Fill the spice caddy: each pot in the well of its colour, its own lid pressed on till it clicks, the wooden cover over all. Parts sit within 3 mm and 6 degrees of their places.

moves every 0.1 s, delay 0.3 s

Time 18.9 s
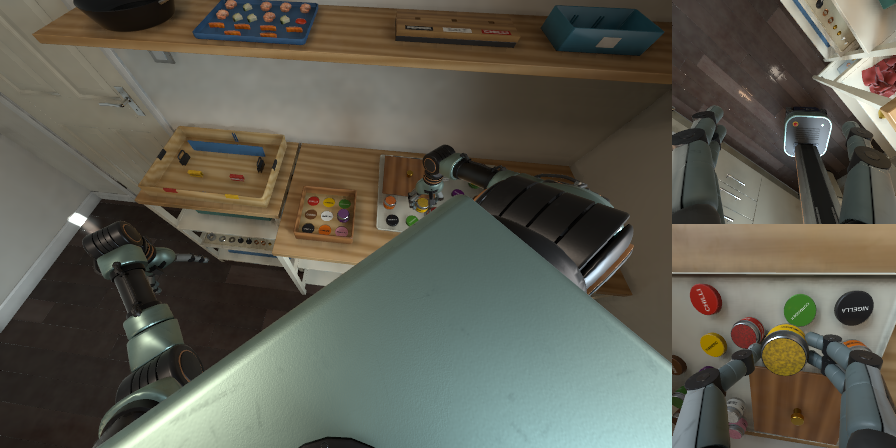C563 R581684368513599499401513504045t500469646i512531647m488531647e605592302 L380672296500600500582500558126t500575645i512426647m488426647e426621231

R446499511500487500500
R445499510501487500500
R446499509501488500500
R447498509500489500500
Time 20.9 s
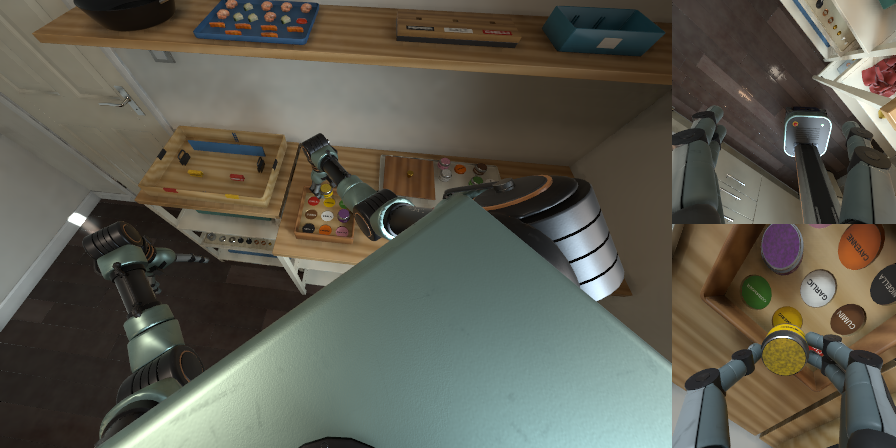C563 R490684385510599508423513438045t500469646i512531647m488531647e525614312 L380672295500600500582500558126t500575645i512426647m488426647e426621230

R508521495
R504522496
R501520497
R500516498500500500500
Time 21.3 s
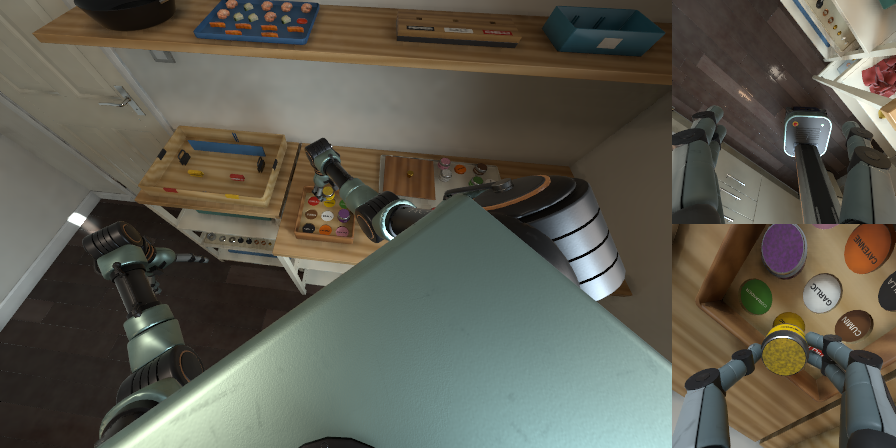C563 R492689384509599508423513438045t500469646i512531647m488531647e527615312 L380672295500600500582500558126t500575645i512426647m488426647e427621231

R500511499
R501507499
R501504499
R501502499
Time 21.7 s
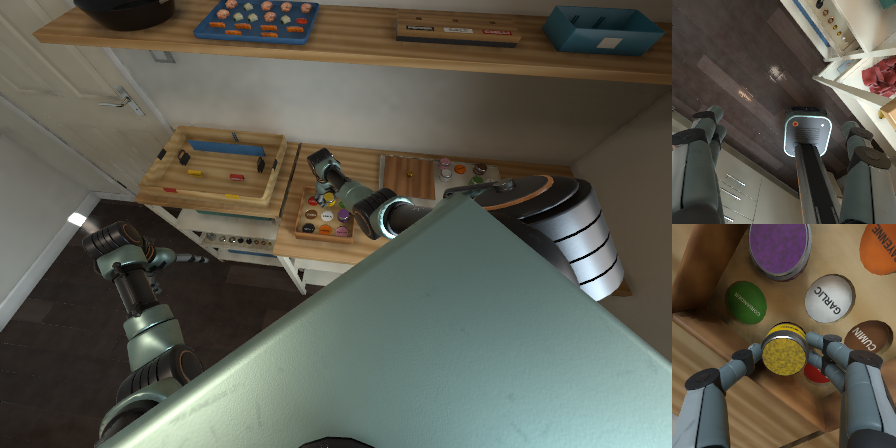C563 R493698384510599508423513438045t500469646i512531647m488531647e525613313 L380672295500600500582500558126t500575645i512426647m488426647e426621230

hold
hold
hold
Rt500508498i500494499m500494499
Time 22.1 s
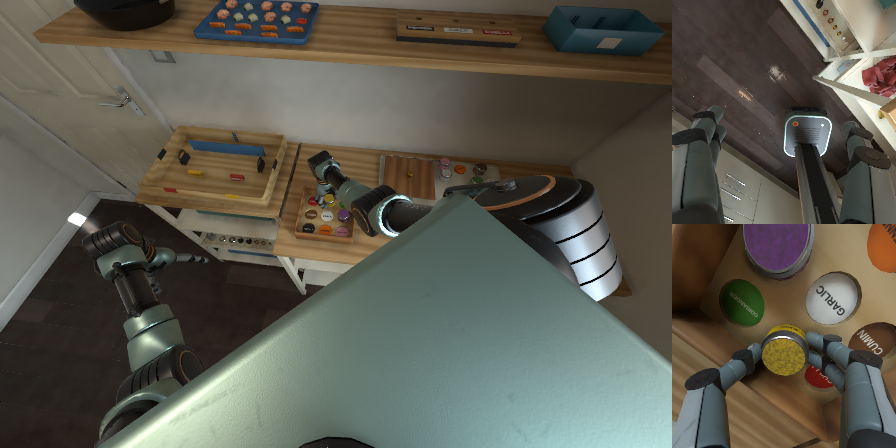C563 R493700384509599508423512438045t500469646i512530647m488531647e524612314 L380672295500600500582500558126t500575645i512426647m488426647e426621231

Rt500503500i500498500m500498500
R501499498t500499500i500501500m500501500
R501498498t500498500i500502500m500502500
Rt500497500i500504500m500503500
R500496499m500503500
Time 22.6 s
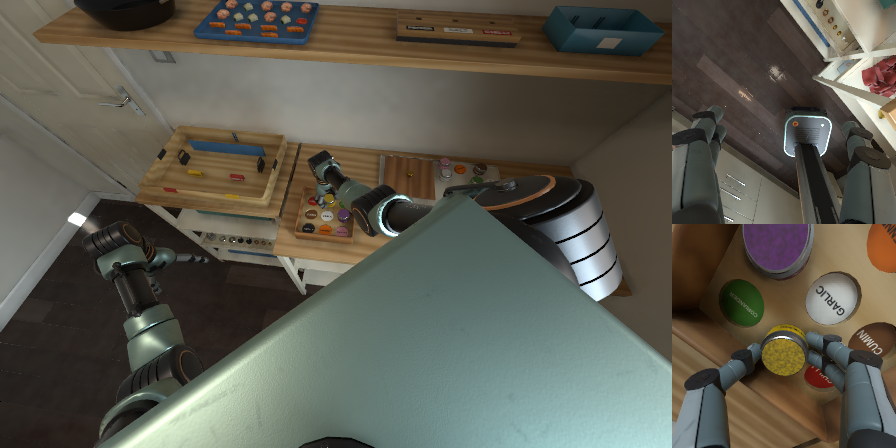C563 R493700384509599508423512438046t500468646i512531647m488531647e524612315 L380672295500600500582500558126t500575645i512426647m488426647e426621231

R500488499t500498500
R501479499m500501500
R505467499
R512460498
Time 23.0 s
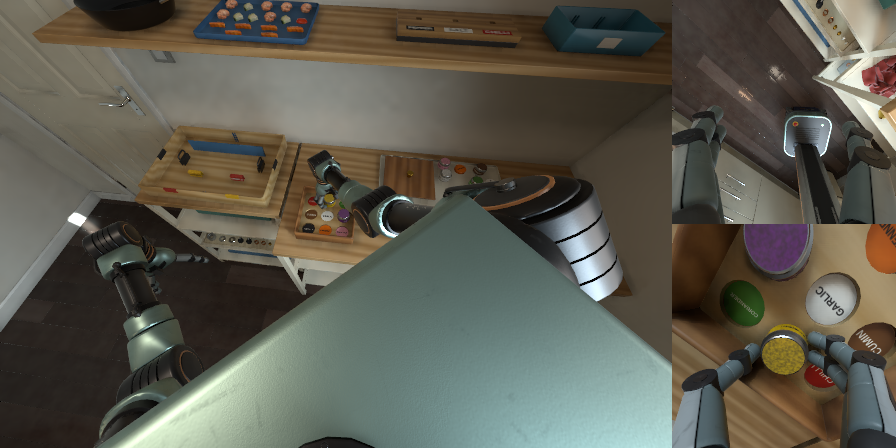C563 R493699384510599508423513438052t500465646i512534647m488534647e524612314 L380672295500600500582500558126t500575645i512426647m488426647e426621230

R529471498500497500500
R546488498499494500500
R555497497499492500500
R555499498500490500500
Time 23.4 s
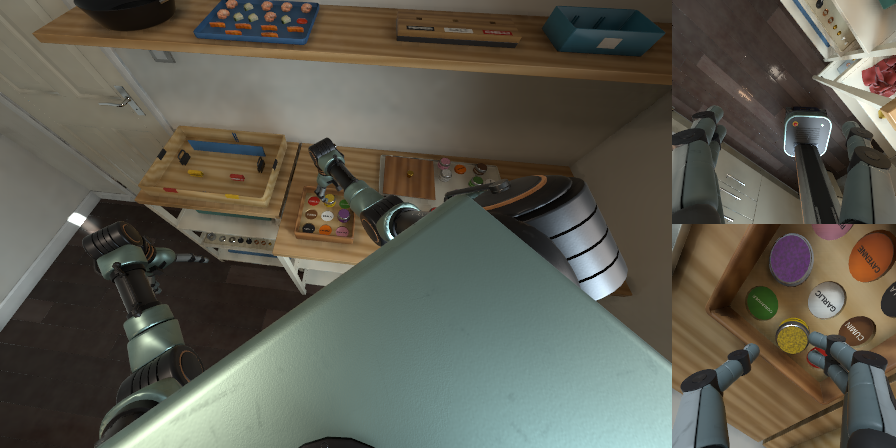C563 R496685384509599509423513438054t500464646i512535647m488535647e530617310 L380672295500600500582500558126t500575645i512426647m488426647e427621231

R554500497500489500500
R553499497500490500500
R554499497500490500500
R553500497499489500500
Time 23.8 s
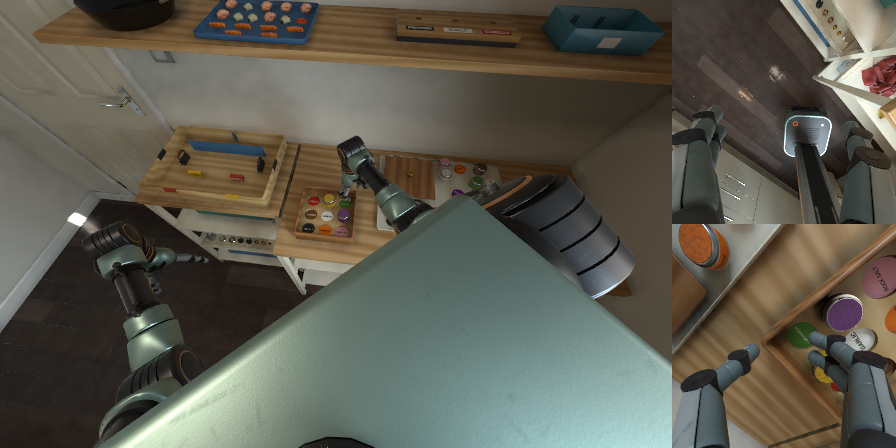C563 R519684383508599509432512428054t500464646i512535647m488535647e549620307 L380672295500600500582500558126t500575645i512426647m488426647e426621230

R552503497499489500500
R552506497500490500500
R540509498500492500500
R528510498500494499500
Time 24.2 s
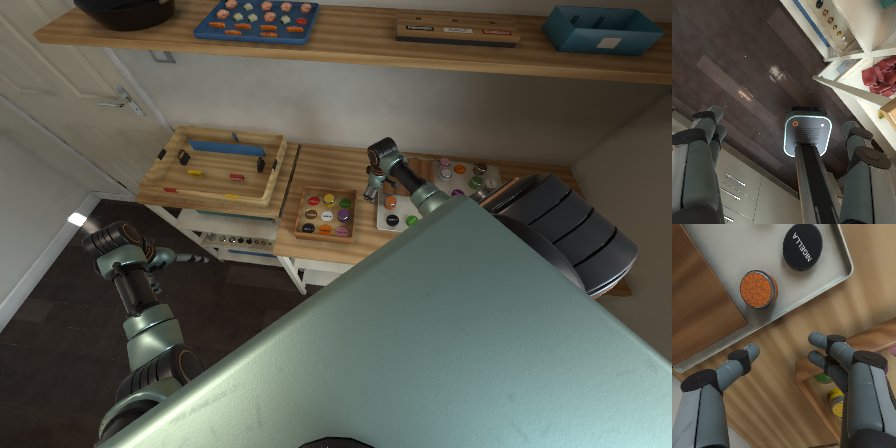C563 R542684382507599510445512418054t500464646i512535647m488535647e571617305 L380672296500600500582500558126t500575645i512426647m488426647e426621231

R514507498
R504502498500499500500
hold
hold
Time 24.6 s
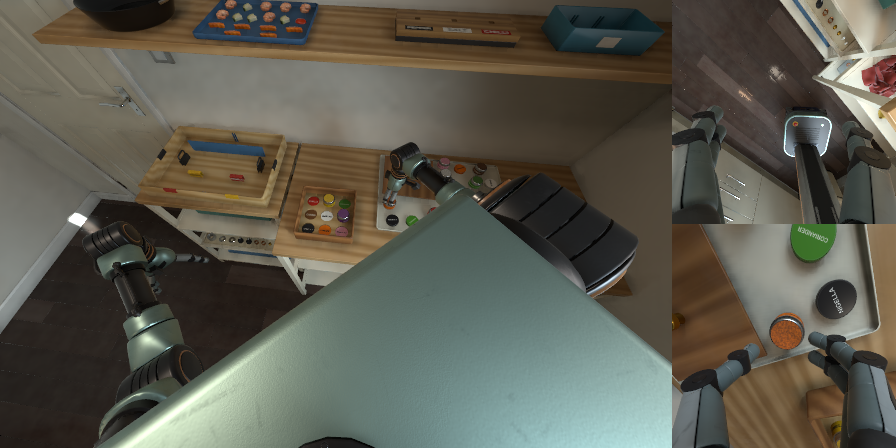C563 R557689382506599510454512412054t500464646i512535647m488535647e583611304 L380671296500600500582500558126t500575645i512426647m488426647e425621231

R500508498501500500500t500496500i500504500m500504500
R500518498
R499521498
R499519499
